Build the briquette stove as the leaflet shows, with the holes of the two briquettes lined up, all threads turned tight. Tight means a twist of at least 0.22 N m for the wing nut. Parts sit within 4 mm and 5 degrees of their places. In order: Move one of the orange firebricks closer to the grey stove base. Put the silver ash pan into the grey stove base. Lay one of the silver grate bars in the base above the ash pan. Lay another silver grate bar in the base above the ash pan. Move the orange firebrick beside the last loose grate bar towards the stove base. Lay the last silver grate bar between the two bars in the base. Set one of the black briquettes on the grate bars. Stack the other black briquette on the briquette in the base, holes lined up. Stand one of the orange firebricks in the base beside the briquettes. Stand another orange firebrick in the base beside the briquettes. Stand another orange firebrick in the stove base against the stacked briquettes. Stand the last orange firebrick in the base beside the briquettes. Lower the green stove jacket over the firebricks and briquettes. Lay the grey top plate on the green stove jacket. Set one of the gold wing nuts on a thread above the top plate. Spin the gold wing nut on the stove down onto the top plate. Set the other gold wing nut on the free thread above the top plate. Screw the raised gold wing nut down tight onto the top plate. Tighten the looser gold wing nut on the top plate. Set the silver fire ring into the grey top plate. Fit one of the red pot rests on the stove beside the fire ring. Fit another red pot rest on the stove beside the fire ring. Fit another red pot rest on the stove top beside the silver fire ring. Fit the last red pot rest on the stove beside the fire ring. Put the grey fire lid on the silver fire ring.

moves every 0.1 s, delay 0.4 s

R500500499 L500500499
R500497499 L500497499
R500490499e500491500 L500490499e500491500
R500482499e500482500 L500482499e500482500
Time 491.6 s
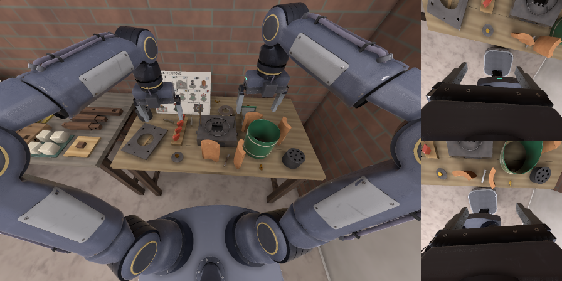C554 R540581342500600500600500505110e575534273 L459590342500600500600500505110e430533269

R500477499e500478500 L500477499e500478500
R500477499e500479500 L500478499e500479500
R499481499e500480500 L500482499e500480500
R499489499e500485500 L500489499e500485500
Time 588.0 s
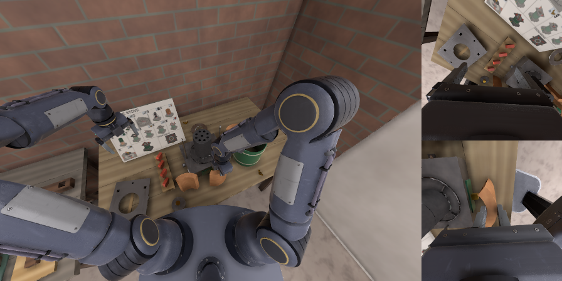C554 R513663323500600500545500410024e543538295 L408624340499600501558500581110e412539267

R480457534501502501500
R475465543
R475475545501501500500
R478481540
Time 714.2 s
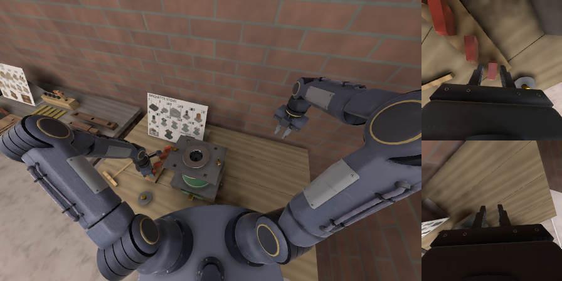C554 R580624350500600500565500424026e572535278 L416693335500600500541500409038e400566301

hold
hold
hold
L500488500
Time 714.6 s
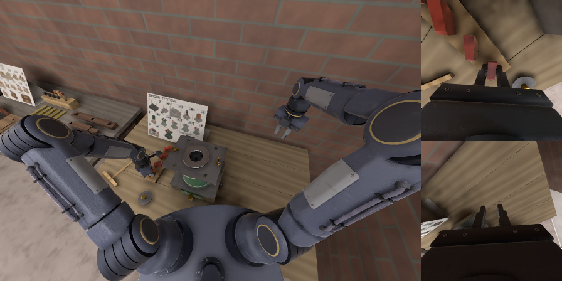C554 R580624350500600500565500424026e572535278 L416693335500600500541500409017e400566301

L501474499
L506463498
L512457496
L518452494
L521447493
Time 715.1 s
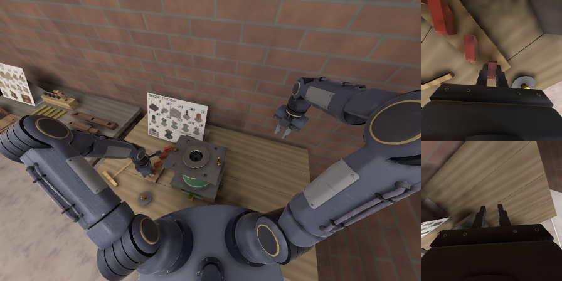C554 R580624350501600500565499424026e572535278 L416690335500600500541500409016e400562297

L522445492500499500500
L523446492
L524445492
L524447492
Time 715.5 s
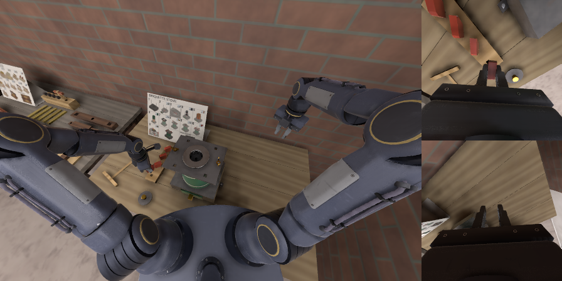C554 R580624350501600500565499424026e572535278 L422670333500600500541500409016e405549284

L528448492
L533453491
L540458490500499500500
L546466490
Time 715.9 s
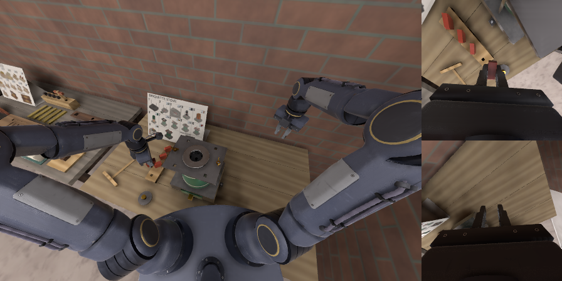C554 R580624350501600500565499424026e572535278 L432646330500600500542500409016e413539269

L547480490
L546492490
L530506493
L512515497500499499500
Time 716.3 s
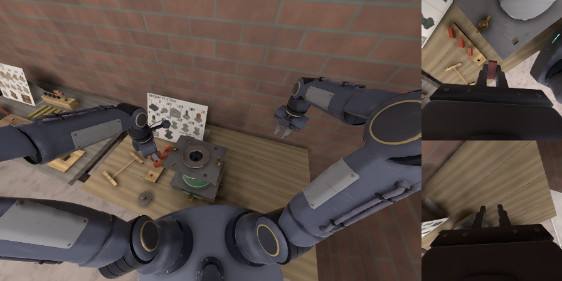C554 R580624350500600500565500424026e572535278 L447627325499600500542501409016e417535261

L502514499
L500507500
hold
L500500499
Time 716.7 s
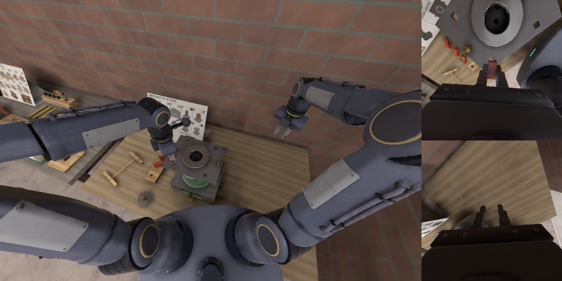C554 R580624350500600500565500424026e572535278 L463624322499600500542500409016e418536265

hold
hold
hold
hold
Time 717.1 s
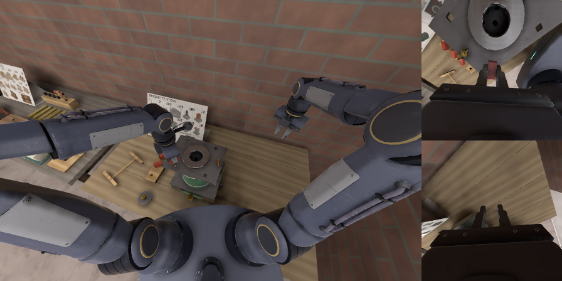C554 R580624350500600500565500424026e572535278 L463629322500600500543500410016e418536268

hold
L499500500
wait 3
L500502499
L500504499500501500500
L501506499
L501506499
L500507499e497504507
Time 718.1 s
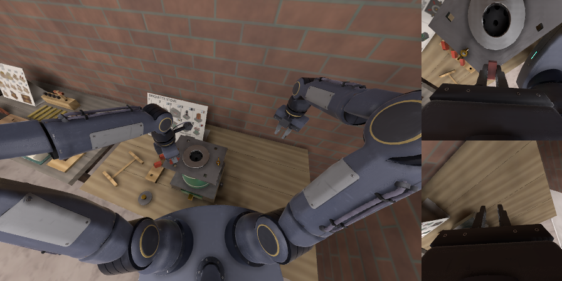C554 R580624350500600500565500424026e572535278 L463629322500600500543500410016e418536268

L500508499
L500510500
L500511499
L500508499
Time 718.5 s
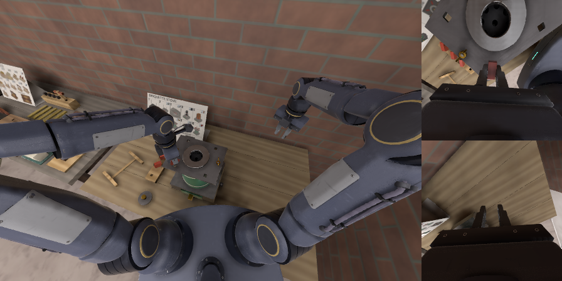C554 R580624350500600500565500424026e572535278 L464631322500600500542500409016e418537269

hold
hold
L499501500
hold
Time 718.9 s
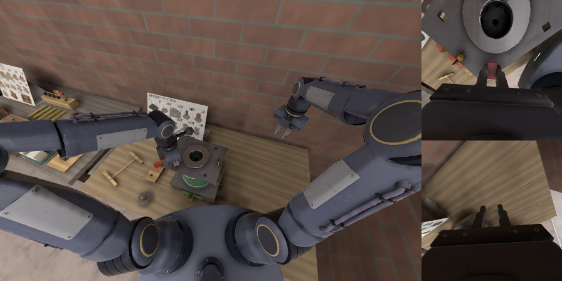C554 R580624350500600500565500424026e572535278 L464636322500600500542500409016e417538273

hold
L500501499500500500511
hold
hold
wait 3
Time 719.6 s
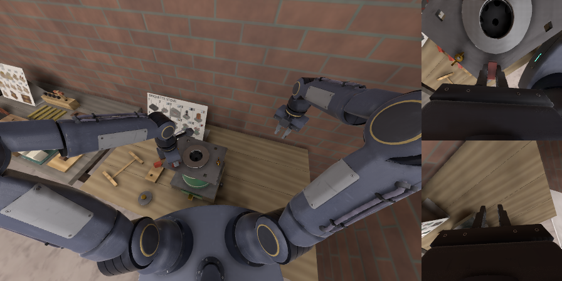C554 R580624350500600500565500424026e572535278 L464636322500600500542500409016e417538273

L500493499
L500480500
L498467502
L494458505
L486469514500500500511
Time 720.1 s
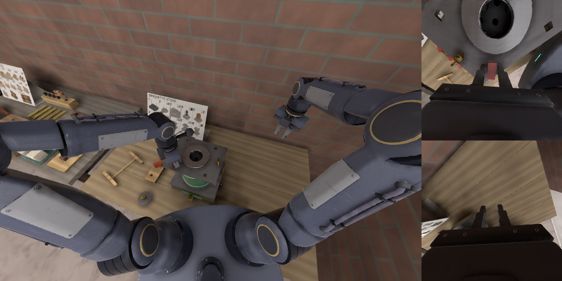C554 R580624350500600500565500424026e572535278 L464636322500600500542500409027e417538272

L475499526
L468525534
L468538533500501501500
L470542531
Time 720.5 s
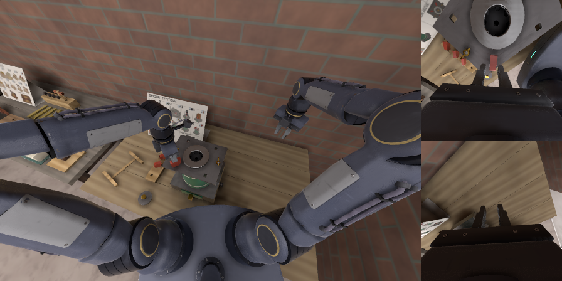C554 R580624350500600500565500424026e572535278 L462623323500600500542500409027e418536266

L471545530
L472544530
L472544529
L472545529
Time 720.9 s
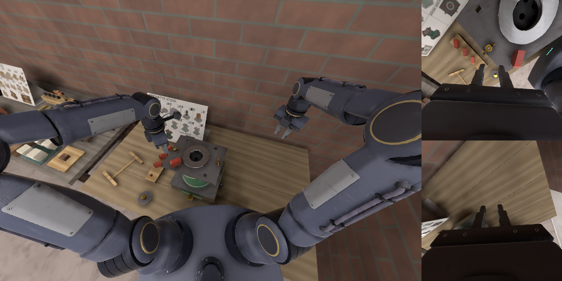C554 R580624350500600500565500424026e572535278 L449632338500600499541500409038e414542279

L474546528
L476548525
L480551521e489537529
L488546513
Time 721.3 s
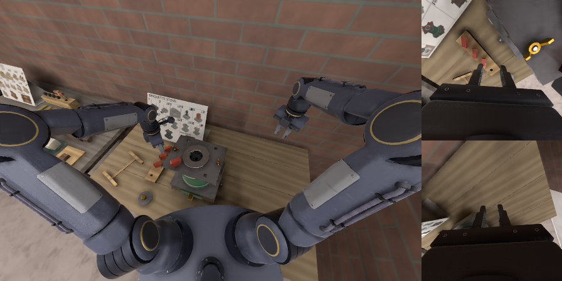C554 R580624350500600500565500424026e572535278 L438649350500600499541499409038e410549290

L495537505
L499523501
L501511499
L500503499500501500500
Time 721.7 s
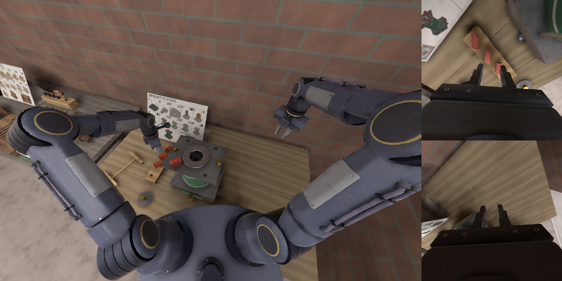C554 R580624350500600500565500424026e572535278 L427673362500600499541499409038e405567306

L500500499
hold
hold
hold
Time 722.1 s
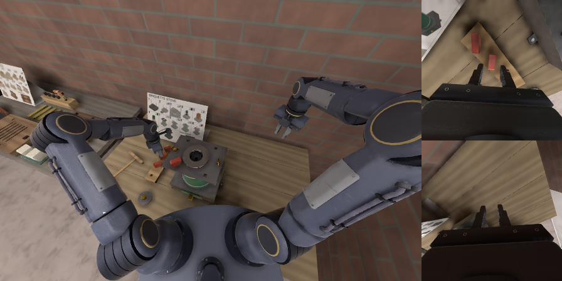C554 R580624350500600500565500424026e572535278 L426682363500600500541500409038e405570309

L501509499
L501520499
L501525500
L501522500501499500500
L500513499
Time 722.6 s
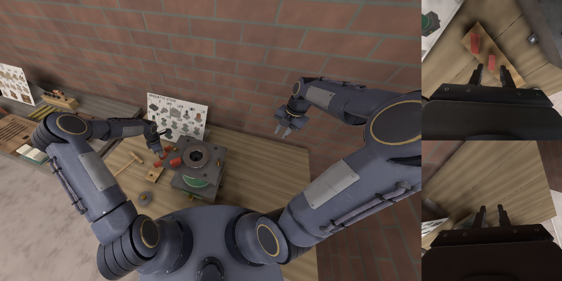C554 R580624350500600500565500424026e572535278 L426682363500600500541500409038e405571309

L500504499
hold
L500499499500500500462
hold
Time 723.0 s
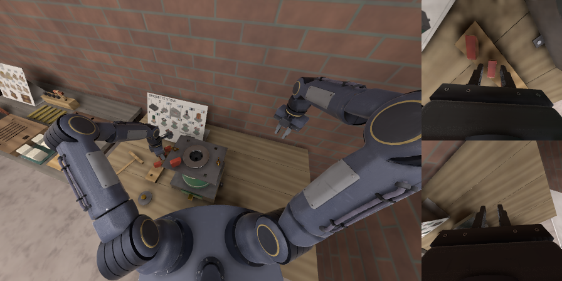C554 R580624350500600500565500424026e572535278 L427691363500600500541500409038e405576313

hold
hold
hold
hold
hold
